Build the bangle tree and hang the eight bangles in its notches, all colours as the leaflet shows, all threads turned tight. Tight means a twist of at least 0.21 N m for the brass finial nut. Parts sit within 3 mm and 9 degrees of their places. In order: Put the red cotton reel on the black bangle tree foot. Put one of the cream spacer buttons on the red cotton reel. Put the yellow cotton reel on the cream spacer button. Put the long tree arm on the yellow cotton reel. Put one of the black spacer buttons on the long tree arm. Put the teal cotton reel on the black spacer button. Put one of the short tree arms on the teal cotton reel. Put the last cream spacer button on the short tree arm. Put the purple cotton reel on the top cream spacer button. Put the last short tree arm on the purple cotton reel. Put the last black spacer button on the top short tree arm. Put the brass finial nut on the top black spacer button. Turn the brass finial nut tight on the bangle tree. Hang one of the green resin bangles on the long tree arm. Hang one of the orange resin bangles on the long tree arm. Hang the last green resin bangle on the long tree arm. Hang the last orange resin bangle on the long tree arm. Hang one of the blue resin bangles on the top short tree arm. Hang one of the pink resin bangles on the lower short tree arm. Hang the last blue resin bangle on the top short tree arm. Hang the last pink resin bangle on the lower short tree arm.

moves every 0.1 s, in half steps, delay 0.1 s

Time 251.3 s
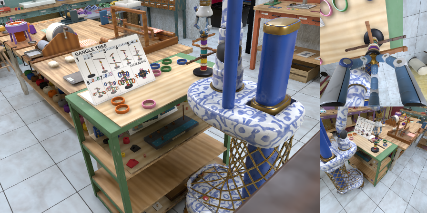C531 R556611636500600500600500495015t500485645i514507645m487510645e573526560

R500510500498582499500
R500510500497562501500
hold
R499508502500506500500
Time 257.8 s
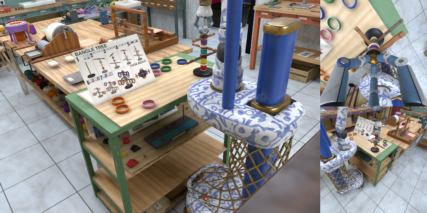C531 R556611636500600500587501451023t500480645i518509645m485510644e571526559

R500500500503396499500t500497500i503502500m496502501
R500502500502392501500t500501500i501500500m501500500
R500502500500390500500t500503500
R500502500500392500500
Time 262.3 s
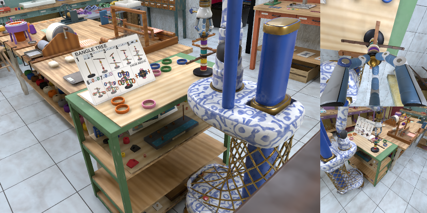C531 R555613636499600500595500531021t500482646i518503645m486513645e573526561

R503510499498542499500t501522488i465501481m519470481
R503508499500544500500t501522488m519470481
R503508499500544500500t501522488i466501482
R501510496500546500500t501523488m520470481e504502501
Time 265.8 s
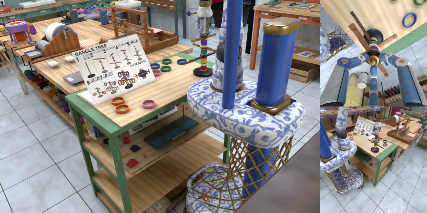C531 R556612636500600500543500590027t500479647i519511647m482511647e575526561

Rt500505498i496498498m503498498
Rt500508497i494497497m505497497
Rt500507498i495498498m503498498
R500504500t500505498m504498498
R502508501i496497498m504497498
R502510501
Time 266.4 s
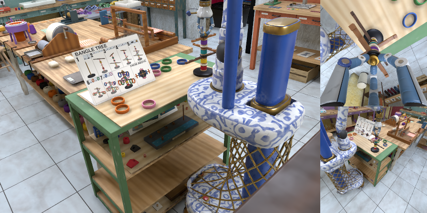C531 R556612636500600500543500590025t500480647i518511647m483510647e575526561

R499510502i495497498m504497498
R499510502t500506499i494497498m505497498
Rm505496498
hold
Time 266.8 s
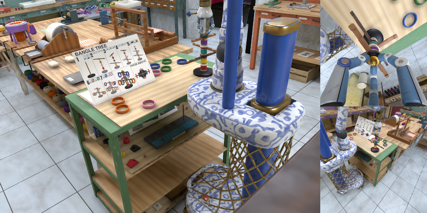C531 R556612636500600500543500590024t500480647i518510647m483510646e575526561

Rt500505498i494496497
Rt500507497i491495496m508494496
Rt500514494i482490491m517489491
R501510503500504500500t500522489i473485483m526484483
R501510503500520500500t500524488i472484481m528483481
R501510503500538500500i472485481
R501510503500548500500t500523488
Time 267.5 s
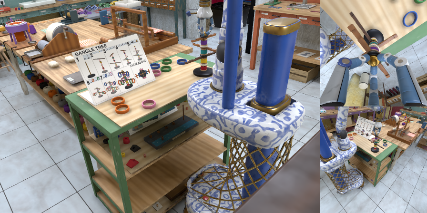C531 R556613636500600500549500587022t500481646i518508646m484510646e575526561

R501510503500550500500i470488481m525481482
R499510502500550500500i468491481m523479482
R499510502500552500500
R501508503500552500500i466495481m520475482
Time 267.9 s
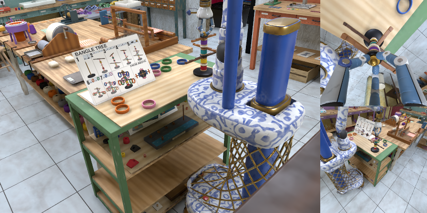C531 R556613636500600500576500565022t500482646i520503646m488514645e574526561

R501508503500548500500i465497481m518473482
R501508504500532500500m517471482
Rt501523488i464497481m516470482
hold
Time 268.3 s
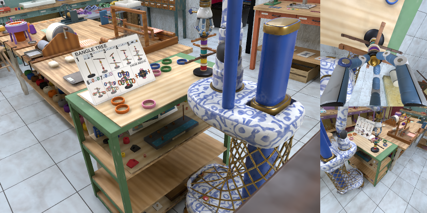C531 R555613636499600500592501540022t500482646i520504646m490516645e573526560

Rt501523488i466496481m516469482
R501510503501506498500
R499510502501518498500t501524487i471488481m517470481
R499510502498532499500
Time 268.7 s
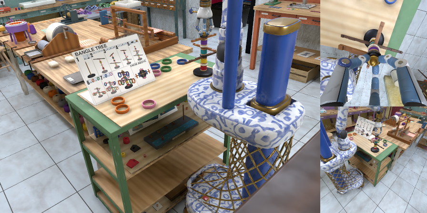C531 R556613636499600500592501538021t500481646i514513646m487513645e573526560

R499510502498538499500t501524487i474486482m517470481
R499510502501540498500e504500501
R499510502501540498500
R499510502500538500500t501524487i475486483
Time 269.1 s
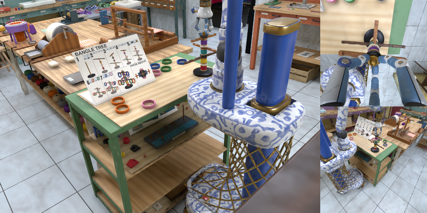C531 R556613636499600500599501515021t500481646i514513645m487513645e573526561

R499510502500526500500
Rt501525487m516469481
hold
Rt501525487i474488484m514469482
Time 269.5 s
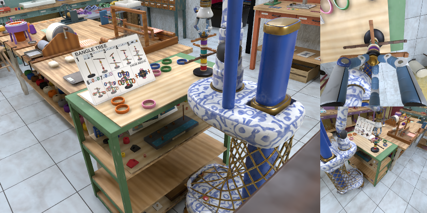C531 R556613636499600500600501499022t500480646i515511646m488512645e573526560

R497508503t501520491i479491489m513476487
R497504503t500507498i493497497m505493497
R499500502t500499500i501500500m499500500
R499498502t500499500i501500500m499500500
R499496502501502498500t500498500i501501500m498499500
R499496502501496498500t500498499m498499499
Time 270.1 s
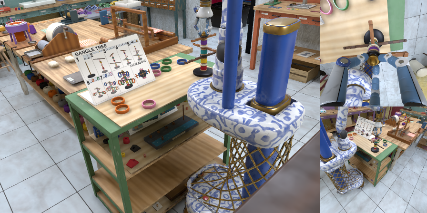C531 R556612636499600500600501498027t500477647i517511646m487515646e573526560

R498500499500492500500t500496499i504502500m494500500
R498504499500492500500i505502500m492500500
R500504500500490500500t500498500m491500501
R500504500500490500500i503501500m495499500
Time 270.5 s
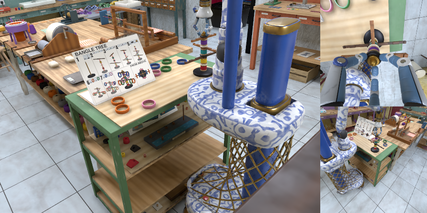C531 R556612636500600501600500503035t500473646i521513646m480515646e573526560

R500504500500488500500m498499500
R500504500500488500500m500499500
R500504500500490500500
R502504501500490500500
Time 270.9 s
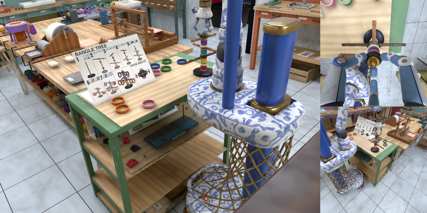C531 R556613636500600500599500512038t500473646i523514646m477514646e573526561

R500502500500490500500
R500502500
R500502500500498500500m500499501
hold
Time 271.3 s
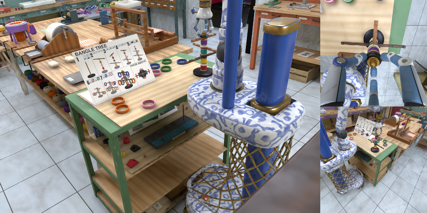C531 R556614636499600500598500517038t500473646i523514646m477514646e573526561

hold
R498472499t500493500i507503500m494503500
R492444499499498504500t500486500i511506500m488507500
R460434499494496511500t500483500i514508500m485509500
R429440498492492518500t500483500i515509500m485509500
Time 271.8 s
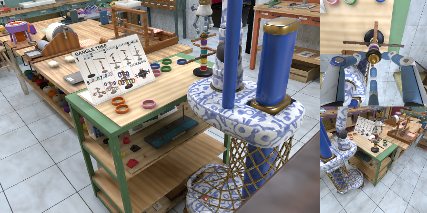C531 R555608636498600500598502518050t500466647i528516646m472516647e573525559

R405462499490492522500t500484500i516509500m485509499
R393486497490492522500t500487500i513507500m488507499
R393516497490492522500m492505500e503518546
R397540498490492524500i504502500
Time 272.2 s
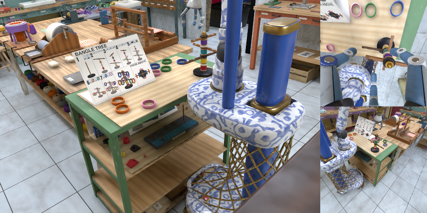C531 R536599636485599494596516523092t500445647i546527647m454527646e572527564

R408558498491494525500
R410568496491494525500
R414574498493492525500
R416574498493494525500
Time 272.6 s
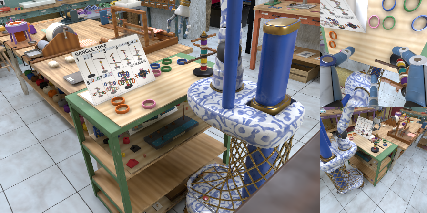C531 R515610635470594485591533526099t500442647i550529647m450529647e572532575

R414570498493494525500
R414562498493494525500
R424548499495496520500
R444532497497498514500
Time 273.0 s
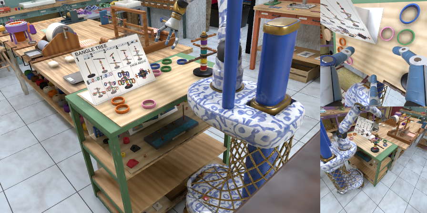C531 R496625635455587478582550529100t500442647i550529647m450529647e570541588

R469514498
R490504499501500504500
hold
hold
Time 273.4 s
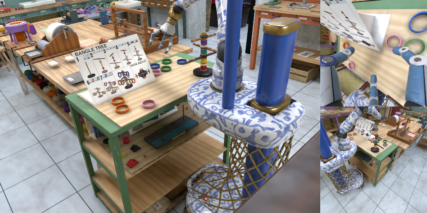C531 R488629634450583476578555529100t500442647i550529647m450529647e569545593

B500499500
B500493500
B500483500
B500472500
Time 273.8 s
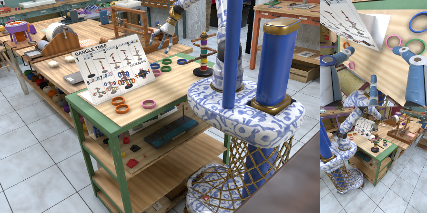C531 R489629635450583477578555530100t500442647i550529647m450529647e570545594

R503500503 B500462501
B500456501
B500454500
B499455500
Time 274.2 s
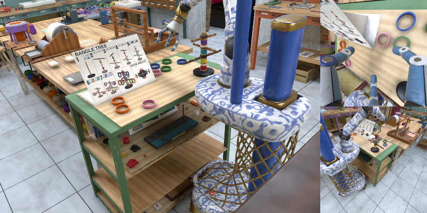C531 R500629645450583476578555530100t500442647i550529647m450529647e581545604

B499459501
B500468501
B500478500
hold
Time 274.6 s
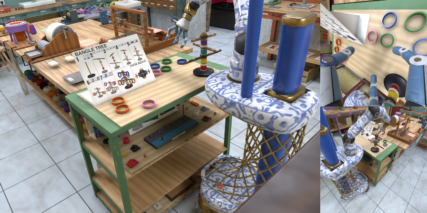C531 R514629656450583476578556530100t500442647i550529647m450529647e594545615

hold
hold
hold
hold
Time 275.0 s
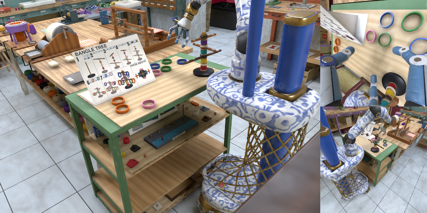C531 R515629657450583476578555530100t500442647i550529647m450529647e596545616

hold
hold
hold
R481508500499500504500
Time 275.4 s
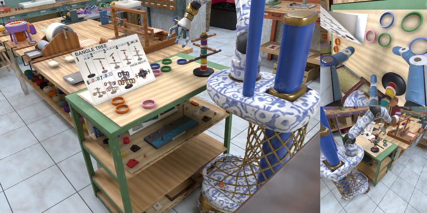C531 R515629657450583476578555530100t500442647i550529647m450529647e596545616

R458518500497498508500
R437530499497496509500
R428538500498498512500
R432554500497498514500
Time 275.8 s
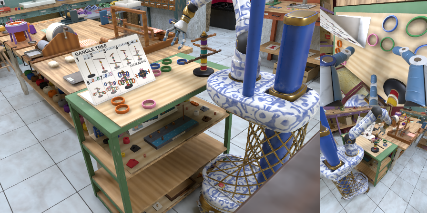C531 R507633657447581474575559530100t500442647i550529647m450529647e593549621

R443568499497498516500
R462578499498498516500
R481580500499498515500
R494566500499498510500e511556534
